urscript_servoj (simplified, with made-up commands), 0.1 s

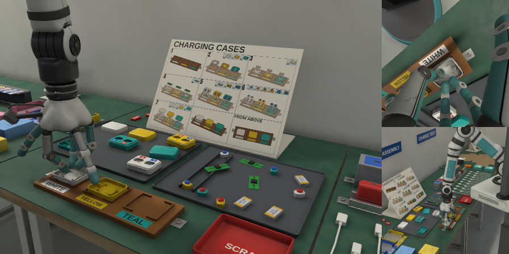R joints -45 41 128 0 10 23, 324 266 45, 0 0 -100, 93 37 0, 14, tips 0 -15 146, 112 -36 129, 9 12 147, -9 12 147, -110 -36 132. Torso joints 781. Base. Camera 136 -395 370, 57 74 -35, 79 -61 2
servoj([-0.7873, 0.7195, 2.2425, 0.0004, 0.1779, 0.4045])
rq_move(233)
set_thumb([0.000, -0.015, 0.146])
set_index([0.112, -0.036, 0.129])
set_middle([0.009, 0.012, 0.147])
set_ring([-0.009, 0.012, 0.147])
set_little([-0.110, -0.036, 0.132])
set_torso([0.781])
set_base([0.000, 0.000, 0.0000])

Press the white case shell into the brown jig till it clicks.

servoj([-0.7874, 0.7488, 2.2322, 0.0007, 0.1584, 0.4043])
rq_move(232)
set_little([-0.113, -0.037, 0.129])
set_base([0.000, 0.000, 0.0001])
